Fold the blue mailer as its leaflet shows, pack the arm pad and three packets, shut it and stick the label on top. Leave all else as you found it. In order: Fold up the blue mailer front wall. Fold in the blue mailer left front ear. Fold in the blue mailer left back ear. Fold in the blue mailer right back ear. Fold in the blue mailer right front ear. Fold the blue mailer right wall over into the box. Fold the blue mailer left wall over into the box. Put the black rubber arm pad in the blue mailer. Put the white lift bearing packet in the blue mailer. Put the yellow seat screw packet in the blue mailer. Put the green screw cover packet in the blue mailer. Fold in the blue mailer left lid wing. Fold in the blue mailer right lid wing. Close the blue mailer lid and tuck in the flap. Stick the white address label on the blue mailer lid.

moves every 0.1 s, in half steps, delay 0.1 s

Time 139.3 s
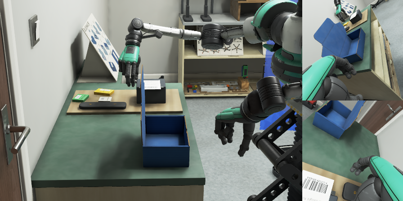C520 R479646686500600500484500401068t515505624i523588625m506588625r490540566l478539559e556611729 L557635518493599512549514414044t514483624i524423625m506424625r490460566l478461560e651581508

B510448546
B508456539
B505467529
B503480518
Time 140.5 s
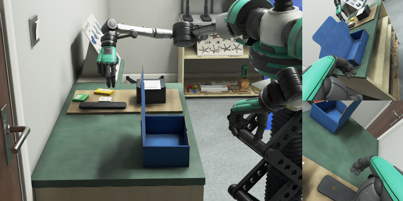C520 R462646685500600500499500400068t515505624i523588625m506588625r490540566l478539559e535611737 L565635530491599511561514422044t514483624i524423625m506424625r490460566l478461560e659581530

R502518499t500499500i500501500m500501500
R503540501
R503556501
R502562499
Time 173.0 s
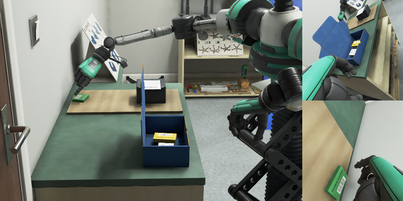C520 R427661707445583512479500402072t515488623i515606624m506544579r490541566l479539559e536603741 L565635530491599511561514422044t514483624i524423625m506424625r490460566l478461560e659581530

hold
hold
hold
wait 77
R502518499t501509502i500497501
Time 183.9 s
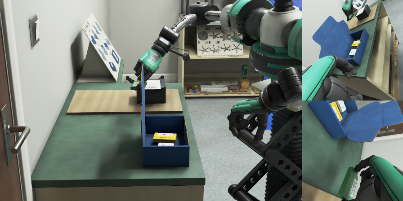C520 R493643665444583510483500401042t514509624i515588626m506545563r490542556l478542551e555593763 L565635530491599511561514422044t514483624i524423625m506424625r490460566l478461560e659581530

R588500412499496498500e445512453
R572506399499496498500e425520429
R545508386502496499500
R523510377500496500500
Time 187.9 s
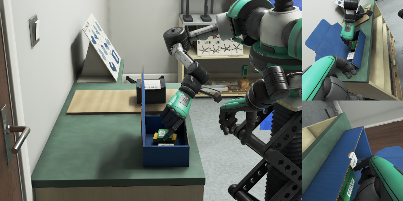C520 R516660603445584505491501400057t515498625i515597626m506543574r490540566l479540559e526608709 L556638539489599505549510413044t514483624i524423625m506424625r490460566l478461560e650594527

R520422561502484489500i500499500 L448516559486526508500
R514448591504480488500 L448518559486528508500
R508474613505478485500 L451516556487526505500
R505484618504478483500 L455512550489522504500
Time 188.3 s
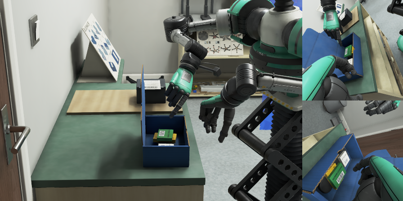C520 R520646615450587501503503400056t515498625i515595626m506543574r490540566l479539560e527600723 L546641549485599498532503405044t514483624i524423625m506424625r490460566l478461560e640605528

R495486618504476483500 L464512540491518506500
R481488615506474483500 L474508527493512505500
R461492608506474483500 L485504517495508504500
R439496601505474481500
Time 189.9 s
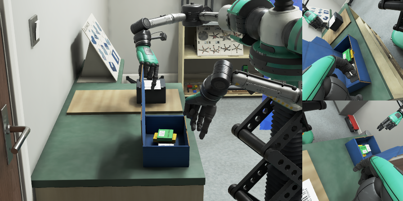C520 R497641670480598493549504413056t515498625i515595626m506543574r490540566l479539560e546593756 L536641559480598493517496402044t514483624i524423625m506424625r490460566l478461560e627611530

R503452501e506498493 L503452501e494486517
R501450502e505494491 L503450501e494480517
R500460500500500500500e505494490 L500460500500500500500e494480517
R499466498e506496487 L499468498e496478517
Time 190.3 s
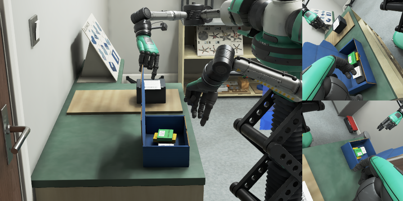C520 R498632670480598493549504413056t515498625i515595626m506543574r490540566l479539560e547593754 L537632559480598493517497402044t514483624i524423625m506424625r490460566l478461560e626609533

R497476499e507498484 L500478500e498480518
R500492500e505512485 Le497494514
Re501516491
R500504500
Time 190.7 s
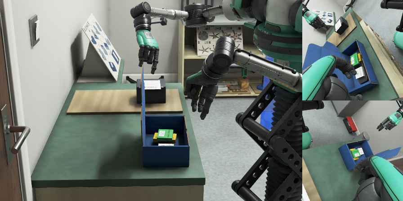C520 R498628670480598493549504413056t515498625i515595626m506543574r490540566l479539560e549593751 L537628559480598493517497401044t514483624i524423625m506424625r490460566l478461560e626605537

R497496499500500500500 L497496499
R500496500
hold
B499504496
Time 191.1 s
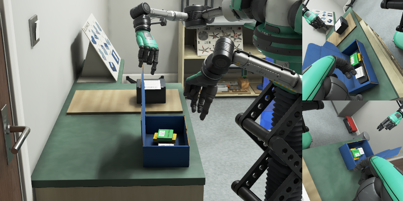C520 R497628670480598493549504413056t515498625i515595626m506543574r490540566l479539560e549594751 L536628559480598493517497402044t514483624i524423625m506424625r490460566l478461560e625606537

B498513490
B498523483
L503502492502500499500 B497531477
B496539471
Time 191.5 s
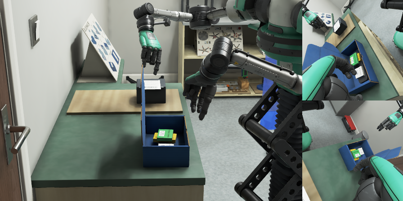C520 R502628668480598494545503411056t515498625i515595626m506543574r490540566l479539560e557594747 L536628555480598494512496401044t514483624i524423625m506424625r490460566l478461560e623606529

B496545466
B496549462
B496552460
B496553459
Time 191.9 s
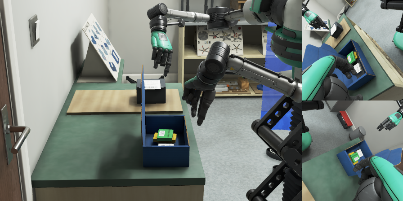C520 R513628663479598496534504406056t515498625i515595626m506543574r490540566l479539560e577594735 L534628547480598497501497400044t514483624i524423625m506424625r490460566l478461560e618606511

B496553459
B496551461
L500498500 B496546465
B496540470
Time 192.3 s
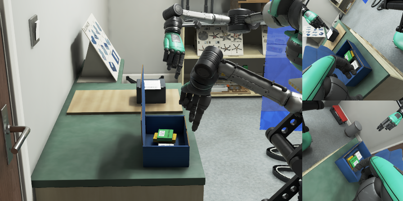C520 R523628656479598499524504403056t515498625i515595626m506543574r490540566l479539560e591594723 L531628539479598499490497401044t514483624i524423625m506424625r490460566l478461560e612606497

B496533475
B497525480
B499516487
hold
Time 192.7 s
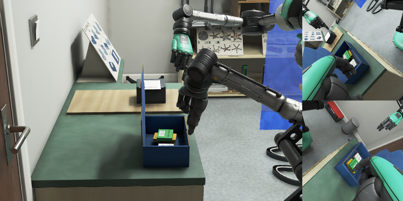C520 R529627651479598500517504402056t515498625i515595626m506543574r490540566l479539560e604594711 L529628533479598501483497401044t514483624i524423625m506424625r490460566l478461560e605606484

hold
hold
hold
hold
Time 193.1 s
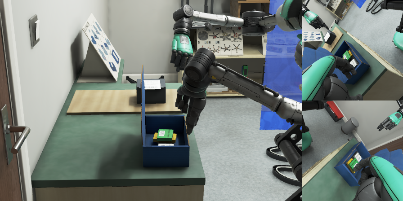C520 R529628652479598500517504402056t515498625i515595626m506543574r490540566l479539560e604594711 L528628534479598500483497402044t514483624i524423625m506424625r490460566l478461560e605606484

hold
hold
hold
hold
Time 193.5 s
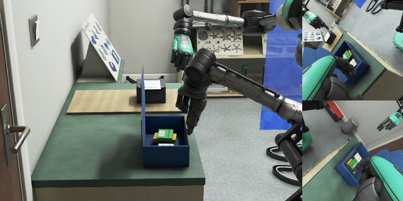C520 R529628652479598500517504402056t515498625i515595626m506543574r490540566l479539560e604594711 L528628534479598500483497401044t514483624i524423625m506424625r490460566l478461560e605606484

hold
hold
Lt500503501i499496502m500504498
Lt500512501i497486502m499520488
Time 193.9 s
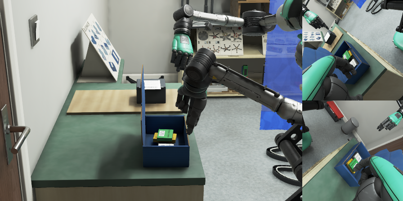C520 R529628652479598500517504402056t515498625i515595626m506543574r490540566l479539560e604594711 L528628534479598500483497401044t514483624i524423625m506424625r490460566l478461560e605606484

Lt500522500i495478500m499528471
Lt501525498i495477497m500527458
Lt501519498i494484497m501513464
Lm501505482
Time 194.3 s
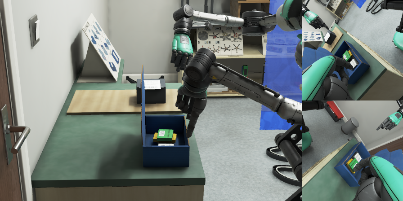C520 R529628652479598500517504402056t515498625i515595626m506543574r490540566l479539560e604594711 L528628534479598500483497401068t515509624i518396624m505456583r490460566l478461560e605606484

Lm501502493
Lm500500496
hold
hold
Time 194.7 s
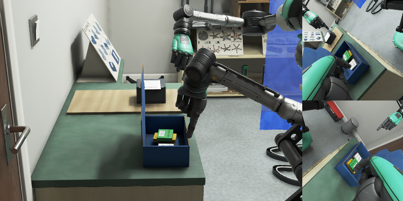C520 R529628652479598500517504402056t515498625i515595626m506543574r490540566l479539560e604594711 L528628534479598500483497401071t515512623i515396624m506456574r490460566l478461560e605606484

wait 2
R498500501498498501500i500501500 L498498501501502502500t500498501i500501500
R489496498495488509500t500505500i500495500 L489496504506512509500t500489501i500506501
R476494494489476517500t500511500i500489500 L476494509513524516500t500483501i500511501
R463492493484466526500t500511500 L462492513518534523500i500509500
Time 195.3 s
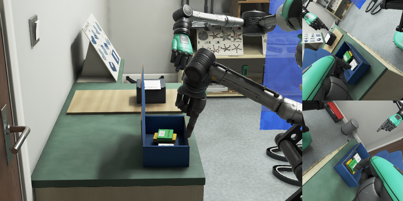C520 R527627651475597496523502403052t515501625i515593626m506543574r490540566l479539560e603595710 L526628535475597505477499403062t515506624i515402626m506456574r490460566l478461560e603607485

R455492494479458530500t500511500i500490500 L452492515521542531500t500488500i500506499
R452492493478454532500t500510500i500490500 L449490518522546534500t500488500i500507499
R450490492479454534500t500510500i500489500 L449490518522546534500t500486500i500510499
R450490492479454534500t499500500i500498500 L448492516521546532500t500488500i500511500
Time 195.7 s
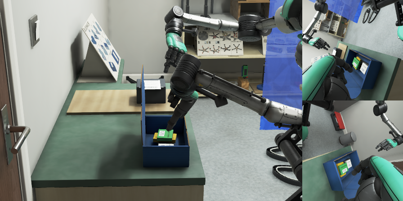C520 R516625649460587470553496415032t515514625i515579626m506543574r490540566l479539560e596600704 L516625539460586530447505416040t515489624i515412625m506456574r490460566l478461560e595608493

R449494490478456532500t500504499i501495499m500500499r500500499l500500499 L447496519523546532500t500492500i500512500
R442510478481460529500t500499500i500497500m499500500r500501500l501500500 L441512530520542529500t500499500i500505500
R440528463485464523500t500504500i500496500m500500501 L440530543516536524500t500499500i500505500
R448542456492476514500t500501500i500499500m500500501 L451542549508524514500t500502500i500502500
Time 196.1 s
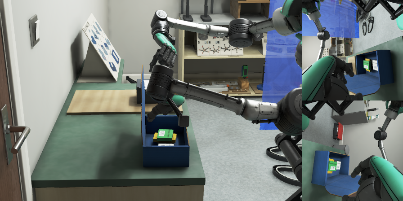C520 R504625643456570443578498437026t515517624i515574626m506543574r490540566l479539559e583601690 L503626546457570557421502439025t515480624i515424625m506456574r490460566l478461560e581603506

R462548457498488507500t500508499i500493499m500500499r500500499l500500499 L463546547502510506500t500496499i500506499m500500499r500500499l501500499
R474538467501496502500t500502500i500499500m500501500r500499500l499500500 L475538535499504503500t500501500i499500500m501500500r500501500l501500500
R485524478503498501500t500503500i500497500 L485526523498502501500t500495499i500505499r500500499l500500499
R493512488t500499500i500503500m500500501l500500501 L494512511t500500501i500500501m500500501r500500501l500500501
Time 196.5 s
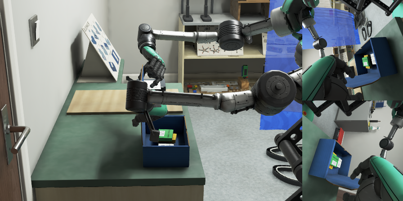C520 R497634635459567437584499445020t515522624i515570625m506544574r490540566l478539559e575599678 L496634555460566563416500446023t515479624i515427625m506456574r490460566l479461559e574597517

Lt500496500i501504500m499500500r500499500l500501500
Lt500501501i500499501m499500500r500500501
hold
hold
L500500500l500499500
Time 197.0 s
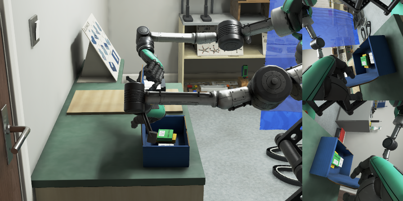C520 R496635634459567438584500445022t515521624i516573625m506543575r490540566l479539560e575599678 L495635555460567563416500446021t515479625i515428626m506456574r490460566l479461559e574597518

R500498500
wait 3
Rt500504500i499496500 Lt500494500i500507500
hold
Rt500504500i500496500 Lt500494500i500507500
Rt500503500i500495500 Lt500494500i500507500
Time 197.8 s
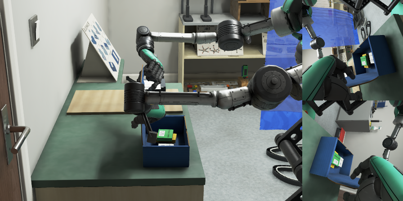C520 R496635634459567438584500445017t515525624i515570625m506543574r490540566l479539560e575599678 L495635555460567563416500446014t515474625i516434626m506456574r490460566l479461559e574597518

Rt500503500i500495500 Lt499495500i500507500
Rt500503500i500495500 Lt499495499i500507499
Rt500503500i500495500 Lt500494499i501508499
Rt500503500i501495500 Lt500495500i501507500
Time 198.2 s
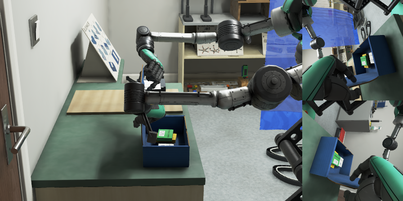C520 R496635634459567438584500445012t515527624i515565625m506543574r490540566l479539560e575599678 L495635555460567563416500446005t515469625i516441626m506456574r490460566l479461559e574597518

Rt500503500i501495500
Rt500503500i501495500 Lt500496500i500499499
Rt500503500i500495500 Lt501496498i501506497r500500499
Rt500504500i500495500 Lt501490496i502512495m501500497r500500497l500500498
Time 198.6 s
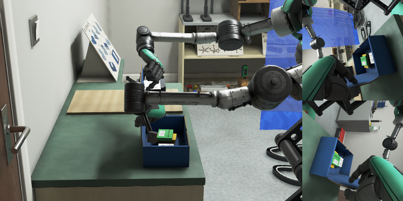C520 R496635634459567438584500445005t515531624i516559626m506543574r490540566l479539560e575599678 L495635555460567563416500446000t515465625i516444626m506456574r490460566l479461559e574597518

Ri500495500 Lt502488495i503517494l501500497
Rt500504500i501495500 Lm500500497r500500497
Rt500504500i501496499 Li502514495m500500497r500500497l501499497
Rt500503499i501496498m500500499 Lt501488496m500500497r500500497
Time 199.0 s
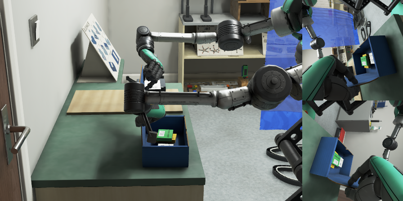C520 R496635634459567438584500445000t515534624i516554626m506543574r490540566l479539560e575599678 L495635556460567563416500446000t516463623i518447625m507456571r490460563l479461557e573597518

Rt500508497i501491496m500500497r500501498l500500498 Lm500500497r500500497l500500498
Rt501513495i502487494r500500497l501500497 Lm500500497r500500497l500500498
R504500499500504500500m500500497 L502500499500496500500
R510498498500514500500t502512496i502488495m500500497r500500497l501501497 L508500499500488500500m500500497r500499497l500499498
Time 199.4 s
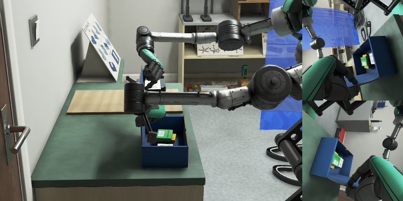C520 R496635634459567438583500445000t515536624i517551625m506543572r490540564l479539558e576600679 L495635555460567563416500446000t515463624i517448625m506456567r490460559l479460554e574598517

R520498496500524500500m500500497r500500497e547532555 L518500502498478501500
R527498492500532500500m500500497r500500497l501500498 L526498505498468501500
R533498485500540500500m500500497r500500497l500500498 L532498511500460500500t503488496m500499498r499499499l500499498
R536498477498546501500 L537498518501454502500e582562440
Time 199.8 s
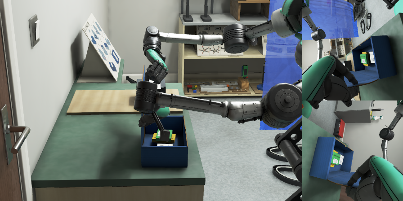C520 R500635633448568448571501429000t515536624i517551624m506544568r490540561l479540555e588607691 L499635556449568553428499431000t515463624i517448625m506456565r490459557l479459552e587612506

R534498472498548501500t502513496i502490496m500500497r500501497l500500498 L536498527501452502500
R529498465498548501500 L533498534502452499500t502487495i502511495r500498499
R523498461499548503500t502514495i501492497m500500497l500501498 L526498539503452501500
R517500457501548502500i501492497m500501498r499501498 L519500542501452502500
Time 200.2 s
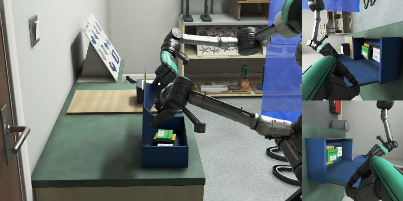C520 R506635628432567470541501409000t516536624i517549624m506544565r491541558l479540553e601610701 L505635561433568531457499410000t517463624i518450625m506455563r490458556l478458551e602621498

R510500455500548500500 L511500545500452500500
R503500454498548501500 L505500545500452500500
R496500457498546501500t501511496i502490496m500501499r500502499l500501499 L498502544501452502500t499489497
R489500461501544502500 L493502542501456502500
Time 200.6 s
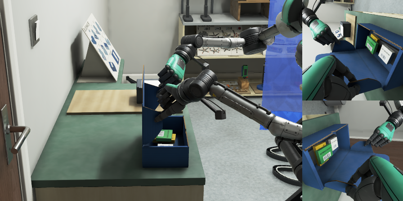C520 R508635620426567493510500400000t516538623i517551625m506545563r490541556l478541552e602611701 L507635568427567508488499401000t518462623i518449625m506455563r490457556l478458550e605623498

R486500465501542502500 L490502536500460500500
R483502472501538502500 L486502531500464500500
R483502479502530499500 L486502525500470500500
R486502486502522499500 L488504518499480498500
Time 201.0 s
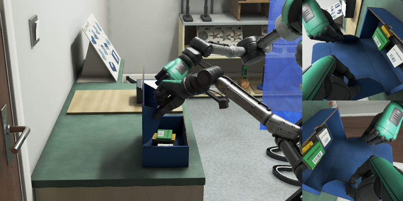C520 R506634614427567515479499402000t517538623i517551625m506545563r490543556l478542551e598619692 L505635575427567486519501402000t517463624i518449625m506455563r490457556l478458550e604629508

R495500498501504502500 L496502506497496499500
R508502514502480499500 L509502490498520501500
R515502528502464499500t499510497i502489495 L517502476498536501500e514480447
R516502535500458500500 L515502468500542500500e512472442
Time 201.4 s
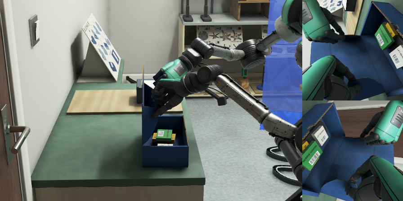C520 R506634614427567514481500402000t518538623i517551625m506545563r490543556l478542551e599617694 L505635575427567487518500402000t517463624i518449625m506455563r490457556l478458550e605628506

R515502533501468502500 L514502469501536502500e515476451
R516506524501484508500 L514506475499518509500e524492467
R524516512501496514500 L523516487500504515500
R532526505502500521500 L532526494500500522500
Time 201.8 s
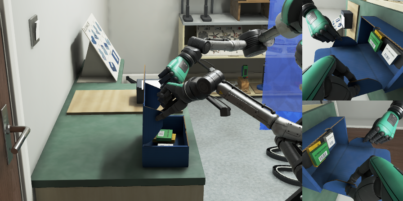C520 R510635619423563500499500400000t517538623i518551625m506545563r490543556l478542551e605613702 L508636570422563501499500400000t517462624i518449625m506455563r490457556l478458550e611626498

R535534501502500527500 L535534497499500526500
R535542501502500527500 L535542497498500527500
R532546500501500530500 L531546497498500529500
R527546502502500532500 L526548496499500530500
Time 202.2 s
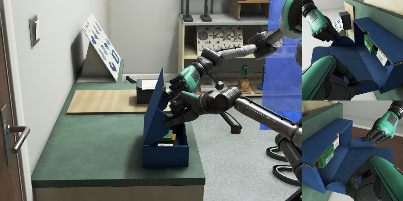C520 R516641619413550501499500400000t517538623i518551625m506545563r490543556l478542551e614616704 L515641569413549501499500400000t516462624i518449625m506455563r490457556l478458550e621629495

R523546504503500529500 L522548496498500529500
R517542504501500525500 L517546495499500526500t501488496i501510496
R511532502501500519500 L511534496499500520500
L503518497
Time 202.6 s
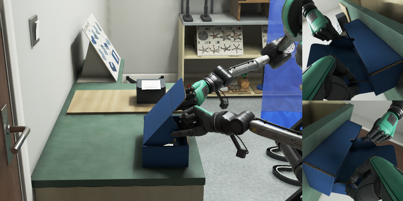C520 R521650620404528500500499400000t516537623i518551625m506545563r490543556l478542551e629626700 L520650569404528502498501400000t515462624i518449625m506455563r490457556l478458550e633630493

hold
R500502500
hold
Lt501494498i500506498
Rt501511496i500490496 Lt499500500i500501500
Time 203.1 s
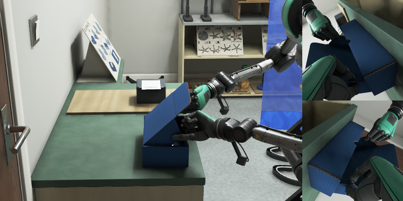C520 R521651620403526500499500400000t516537623i518551625m506545563r490543556l478542551e630627699 L520651568403525502498500400000t515462623i517448625m506455563r490457556l478458550e633630493

Lt500501500i500499500
L498502501t500502500i500498500
Lt501502500i500498500
Lt501502500i500497500
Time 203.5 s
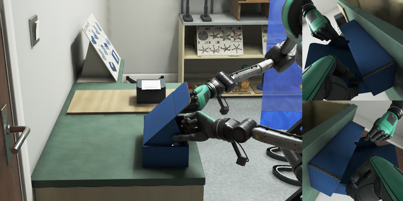C520 R521651620403526500499500400000t516538623i517551625m506545563r490543556l478542551e630627699 L520652568403526501499500400000t514465624i517447625m506455563r490457556l478458550e633630494

Lt501509500i499489500m500502503r500502503l500501503
Lt501515500i499485500m500503505r500503504
Lt500512500i498487500m500501507r500502506l501502506
Lt500504500l500501503
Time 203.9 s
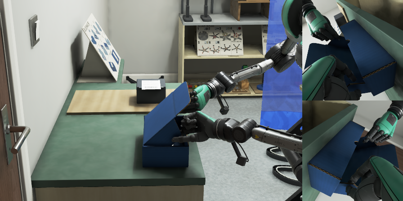C520 R521651620403526501499500400000t516538623i517551625m506545563r490543556l478542551e630627699 L520652568403526501498500400017t515477624i516433625m506458568r490460560l478460554e633630494

Lm500500503
Lm500500502r500500502l500500502
Lm500500502r500500502e499496496
Lm500500502r500500502e489486487
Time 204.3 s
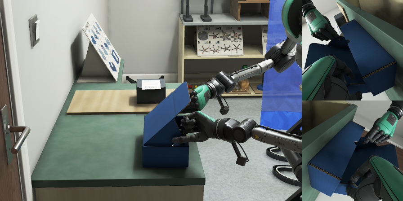C520 R521651620403526501499500400000t516538623i517551625m506545563r490543556l478542551e630627699 L520652568403526501499500400017t515476624i515431625m506457571r490459563l478460557e633630494

R500500500 Lm500500502r500500502l500500502e481478479
Lr500500502e480478478
Lm500499502l501500501e482480481
Le483480483
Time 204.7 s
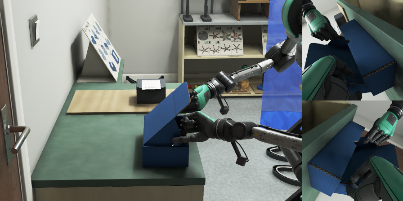C520 R521651620403526501499500400000t515538623i517551625m506545563r490543556l478542551e630627699 L520652568403526501499500400017t515476624i515431625m507457573r490459566l478460559e629626489

L500498500l501501501e483480483
Le482480486
Le482480486
Le482480488
